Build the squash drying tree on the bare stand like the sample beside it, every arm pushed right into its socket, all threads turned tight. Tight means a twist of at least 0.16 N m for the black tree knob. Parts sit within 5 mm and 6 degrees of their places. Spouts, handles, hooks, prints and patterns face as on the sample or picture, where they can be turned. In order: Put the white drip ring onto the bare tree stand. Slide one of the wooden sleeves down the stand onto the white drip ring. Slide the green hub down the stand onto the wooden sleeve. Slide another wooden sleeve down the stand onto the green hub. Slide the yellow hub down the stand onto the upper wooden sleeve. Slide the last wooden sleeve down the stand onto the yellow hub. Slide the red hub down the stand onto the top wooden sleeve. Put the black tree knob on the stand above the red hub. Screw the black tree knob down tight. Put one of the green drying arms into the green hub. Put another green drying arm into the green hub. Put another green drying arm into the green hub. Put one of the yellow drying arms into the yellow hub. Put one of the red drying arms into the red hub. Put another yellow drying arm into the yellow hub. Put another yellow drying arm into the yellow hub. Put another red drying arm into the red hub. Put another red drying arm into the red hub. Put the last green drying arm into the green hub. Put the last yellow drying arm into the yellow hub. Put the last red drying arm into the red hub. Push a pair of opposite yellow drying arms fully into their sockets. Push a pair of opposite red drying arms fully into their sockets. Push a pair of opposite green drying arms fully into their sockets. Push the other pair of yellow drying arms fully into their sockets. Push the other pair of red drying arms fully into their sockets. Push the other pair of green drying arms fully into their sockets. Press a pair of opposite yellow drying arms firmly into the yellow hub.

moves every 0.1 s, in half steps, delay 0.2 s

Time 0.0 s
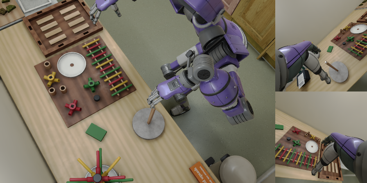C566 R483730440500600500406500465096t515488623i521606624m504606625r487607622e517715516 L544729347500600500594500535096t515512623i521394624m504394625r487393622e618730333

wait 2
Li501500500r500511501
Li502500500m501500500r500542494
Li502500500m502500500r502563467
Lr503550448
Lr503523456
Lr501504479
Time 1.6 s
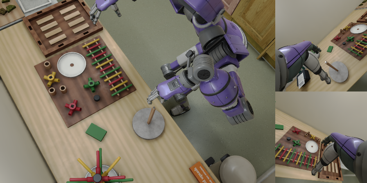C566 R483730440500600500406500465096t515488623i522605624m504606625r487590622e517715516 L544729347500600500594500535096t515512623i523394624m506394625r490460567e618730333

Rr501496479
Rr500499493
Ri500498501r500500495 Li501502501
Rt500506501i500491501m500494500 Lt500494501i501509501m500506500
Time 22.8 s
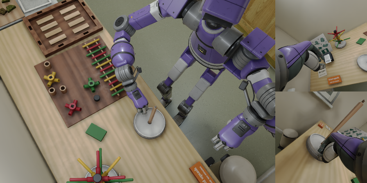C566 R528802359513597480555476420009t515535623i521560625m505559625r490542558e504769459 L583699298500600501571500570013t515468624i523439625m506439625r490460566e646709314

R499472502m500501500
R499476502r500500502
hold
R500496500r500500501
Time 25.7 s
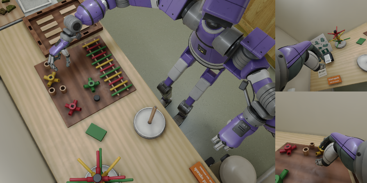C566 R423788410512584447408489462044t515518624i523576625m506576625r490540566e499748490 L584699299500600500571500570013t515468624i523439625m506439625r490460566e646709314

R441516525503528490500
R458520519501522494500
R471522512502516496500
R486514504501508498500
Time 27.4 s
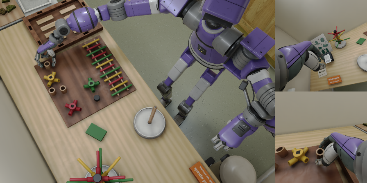C566 R403802419504584446400500492044t515518624i523576625m506576625r490540566e495753472 L583699298500600501571500570013t515468624i523439625m506439625r490460566e646709314

hold
hold
hold
R499500502
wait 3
Rt500505500i500496500m500495500
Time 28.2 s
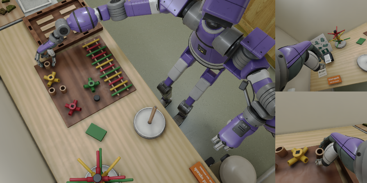C566 R403802419504584446400500492044t515518624i523576625m506576625r490540566e495752473 L583699298500600501571500570013t515468624i523439625m506439625r490460566e646709314

hold
Rt500505500i500496500m500495500
Rt500504500i500496500m500495500
Rt500503500i500496500m500495500
Rt500503500i500496500m500495500
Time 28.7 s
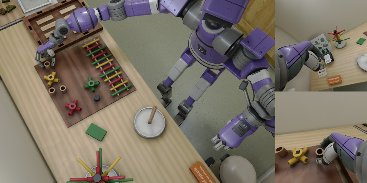C566 R403802419504584446400500492034t515523624i523572625m506571625r490540566e495752472 L583699298500600501571500570013t515468624i523439625m506439625r490460566e646709314

Rt500503500i500496500m500495500
Rt500504500i500496500m500495500
Rt500499500i500496500m500501500
Rt500502500i500501500m500499499
Rt501512497i500497499m500494498r500500499
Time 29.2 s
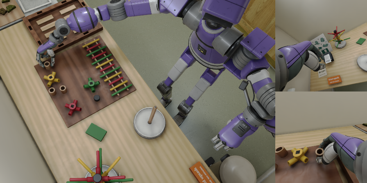C566 R403802419504584446400500492026t515525624i523567625m506565626r490540566e495752472 L584699298500600501571500570013t515468624i523439625m506439625r490460566e646709314

Rt502522494i499492498m500489496r500500497
Rt502519494
Rt501519494i499490497m500489496r500500497
R500488500t501519495r500500497
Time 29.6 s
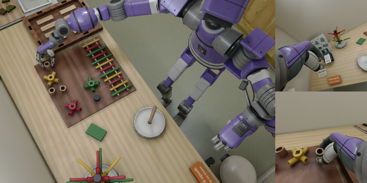C566 R403802419504584446400500492023t515527624i524566625m506565625r490540565e495752473 L583699298500600501571500570013t515468624i523439625m506439625r490460566e646709314

R503466499
R521448491500490500500r500500497e499478536
R553442473498476499500
R578444460497468501500t502522493m499489496r500501497
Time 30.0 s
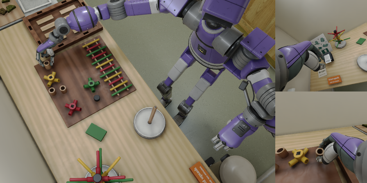C566 R403799419504584446400500492023t515527624i524565625m507564625r490540561e495752474 L583699298500600501571500570013t515468624i523439625m506439625r490460566e646709314

R593446452496466500500t502525492i498489497m499487495
R599446446496464500500t502527490i498488496r500501498
R601448445496466498500m499487494r500501498
R601452442496466498500t502526491
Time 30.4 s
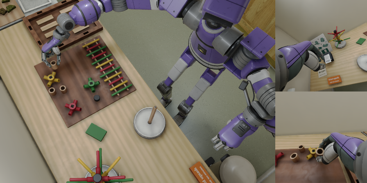C566 R418788411514583446404499473022t515527624i524565625m506564625r490541558e497748486 L583699299500600501571500570013t515468624i523439625m506439625r490460566e647709314

R602452441496466498500r500501499e502484517
R602452441497468501500
R602452441497470501500
R600454440497470501500
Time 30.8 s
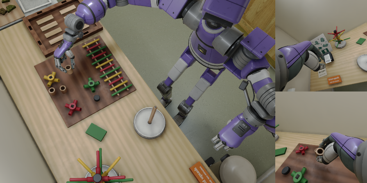C566 R439777400527582450413499451022t515527624i524565625m505564625r490542556e498745491 L584699298500600501571500570013t515468624i523439625m506439625r490460566e647709314

R600454440498470499500
R600454440498472499500
R598456439498472499500
R601456438500472500500
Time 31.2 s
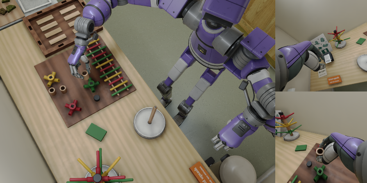C566 R461768387536582456425497434022t515527624i524565625m505564625r490543556e497744490 L584699299500600501571500570013t515468624i523439625m506439625r490460566e647709314

R598458439500472500500
R601456438499472502500
R602458436502472501500e484500428
R599458437502474501500
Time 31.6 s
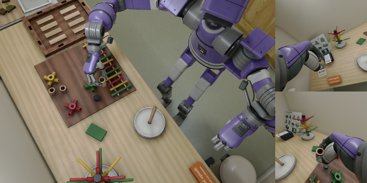C566 R482758375544582464440497420022t515527624i524565625m505564625r490543556e494746480 L583699299500600500571500570013t515468624i523439625m506439625r490460566e647709314

R599458437502474501500
R602460436502472501500
R599460437502472501500
R594464441502472501500
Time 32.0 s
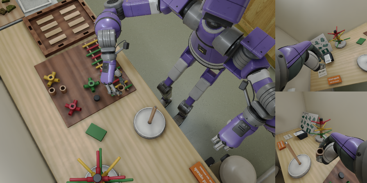C566 R504750362549583474457497410022t515527624i524565625m505564625r490543556e491746463 L583699299500600500571500570013t515468624i523439625m506439625r490460566e647709314

R590468446503474499500
R574476453503480499500
R564480459502482501500
R551488468502484501500
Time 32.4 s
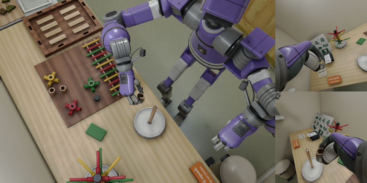C566 R524742350553584486475499403022t515527624i524565625m505564625r490543556e492743443 L584699298500600500571500570013t515468624i523439625m506439625r490460566e647709314

R540496476500486500500
R524502485500490500500
R510504494
hold
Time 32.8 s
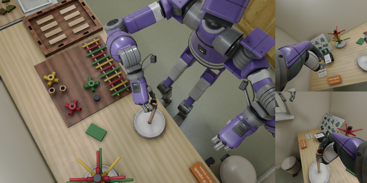C566 R535739343554584494488500401022t515527624i524565625m505564625r490543556e495741431 L584699298500600500571500570013t515468624i523439625m506439625r490460566e647709314

R500500500
hold
hold
R503502504499500506500
R503504506497500514500
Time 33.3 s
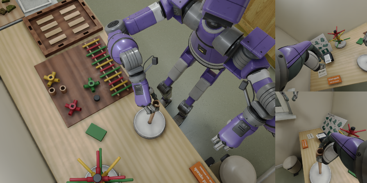C566 R537740342554584495490500401022t515527624i524565625m505564625r490543556e496741429 L583699299500600501571500570013t515468624i523439625m506439625r490460566e647709314

R503510504
R502516501500500504500
R500518500
R500516500
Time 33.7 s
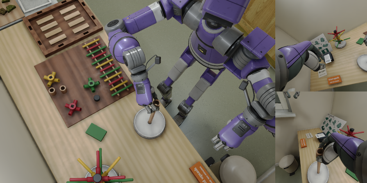C566 R537741343548587494490498401022t515527624i524565625m505564625r490543556e495741430 L584699299500600501571500570013t515468624i523439625m506439625r490460566e647709314

R500514500
R500514500
R500524500
R500542500
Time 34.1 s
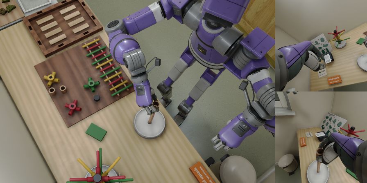C566 R537745343548588494490499401022t515527624i524565625m505564625r490543556e495743431 L583699298500600501571500570013t515468624i523439625m506439625r490460566e647709314

R500564500e502530522
R500580500
R500584500
R502586501
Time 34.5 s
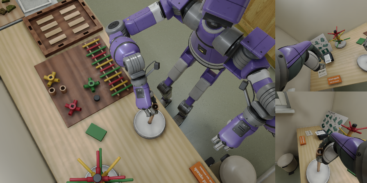C566 R537753343548588494490499401022t515527624i524565625m505564625r490543556e496747433 L584699298500600501571500570013t515468624i523439625m506439625r490460566e647709314

R500590500
R500588500
R500590500
R500584500
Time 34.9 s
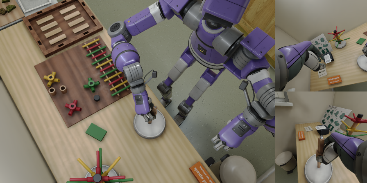C566 R537771343548588494490499401022t515527624i524565625m505564625r490543556e498756438 L584699298500600501571500570013t515468624i523439625m506439625r490460566e647709314

R500578500
R500566500
R500554500
R500542500
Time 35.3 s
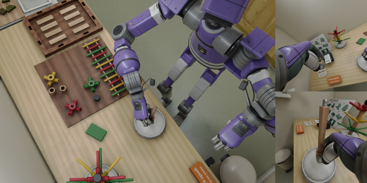C566 R537789343548588494490499401022t515527624i524565625m505564625r490543556e502764442 L583699299500600501571500570013t515468624i523439625m506439625r490460566e647709314

R500522500
hold
hold
hold
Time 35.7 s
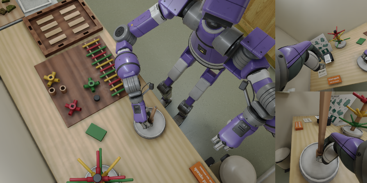C566 R537798343548588494490499401022t515527624i524565625m505564625r490543556e505768443 L583699298500600501571500570013t515468624i523439625m506439625r490460566e647709314

Rt500513496i498493498m500493497
Rt499500500i500499500m500499500
Rt500499500i500501500m500501500
R500500500t500499500i501502500m500502500
Rt501499500i500503500m500502500
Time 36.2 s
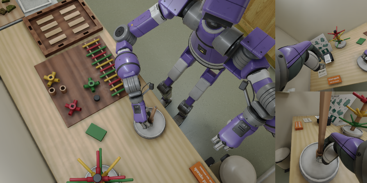C566 R537798343548588494490499401025t515525624i524566625m505565625r490543556e505768443 L583699298500600501571500570013t515468624i523439625m506439625r490460566e647709314

Rt500498500i500503500m500503500
Rt500493500i500508500m500509500r500499504
Rt500492500i500508500m500510500r500499505
Rt500494500m501507500r500499505
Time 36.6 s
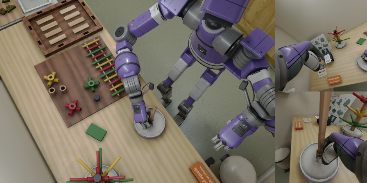C566 R537798343548588494490499401030t515523624i524569625m505568625r490543556e505767443 L583699298500600501571500570013t515468624i523439625m506439625r490460566e647709314

Rr500499505
Rr500499505
hold
R497488501
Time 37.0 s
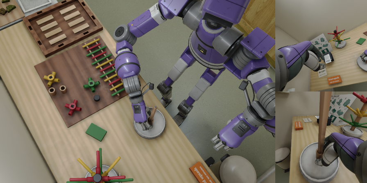C566 R537798343548588494490499401045t515517624i524576625m506577626r490541563e505768443 L583699298500600501571500570013t515468624i523439625m506439625r490460566e647709314

R493468501r500500501
R473454504500502500500
R446454508498508499500e474470515
R419466520499512497500
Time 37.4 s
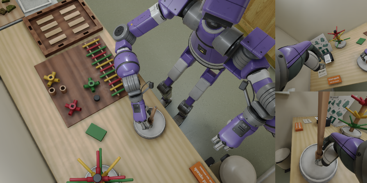C566 R536794343548588494489499401045t515516624i524577625m506577626r490540566e504766443 L584699298500600501571500570013t515468624i523439625m506439625r490460566e647709314

R400484535499516497500
R395498549501516498500
R394502559501514498500
R399502567499512497500
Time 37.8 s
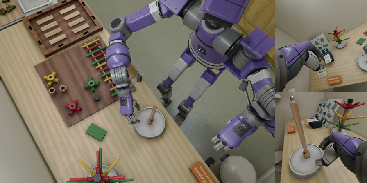C566 R518788348548587489480498402045t515516624i524577625m506577626r490540566e499761449 L583699298500600501571500570013t515468624i523439625m506439625r490460566e646709314

R405504572499512497500
R408504576499510497500
R409504578501508498500
R410504581501506498500
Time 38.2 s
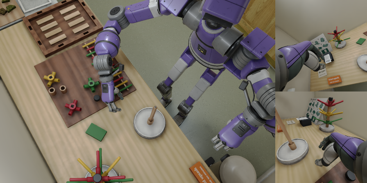C566 R498789362548586484471498404045t515516624i524577625m506577626r490540566e496758464 L583699299500600501571500570013t515468624i523439625m506439625r490460566e646709314

R413504579499504497500
R418506574499504497500e499478536
R424508566502504496500
R434508556
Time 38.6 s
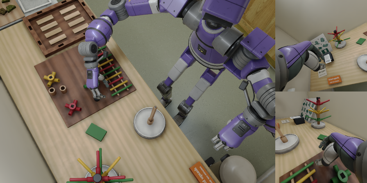C566 R479789379549585481467498406045t515516624i524577625m506577626r490540566e496754476 L584699299500600501571500570013t515468624i523439625m506439625r490460566e646709314

R445512543501502498500
R455514533501502498500
R469518520501502498500
R481514510501502498500
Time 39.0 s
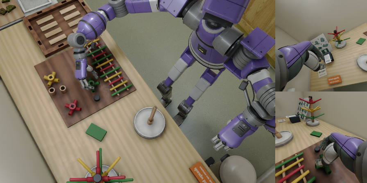C566 R465791390550584481465499406045t515516624i524577625m506577626r490540566e496752479 L583699298500600501571500570013t515468624i523439625m506439625r490460566e647709314

R491508504500502500500
hold
hold
hold
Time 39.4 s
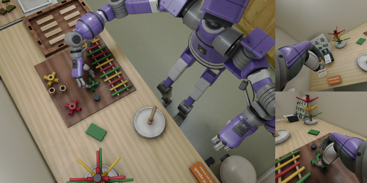C566 R462794392551584480464500407045t515516624i524577625m506577626r490540566e496752477 L583699298500600501571500570013t515468624i523439625m506439625r490460566e647709314

R500518500
R500534500
R500542500
R500536500
R500522500
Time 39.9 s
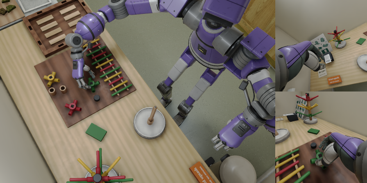C566 R462797392551584480464500407045t515516624i524577625m506577626r490540566e497754477 L584699298500600501571500570013t515468624i523439625m506439625r490460566e647709314

hold
hold
Rt500503500i499498500m500497500
Rt500505500i500495500m500494500
Rt500505500
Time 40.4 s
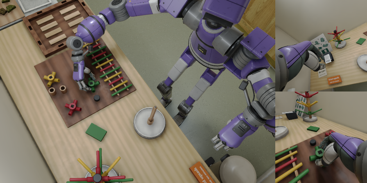C566 R462802392551584480464500407045t515516624i524577625m506577626r490540566e497756476 L584699299500600501571500570013t515468624i523439625m506439625r490460566e647709314

Rt500505500i500496500m500494500
Rt500504500i500496500m500494500
Rt500504500i500496500m500494500
Rt500499500i500496501m500499500
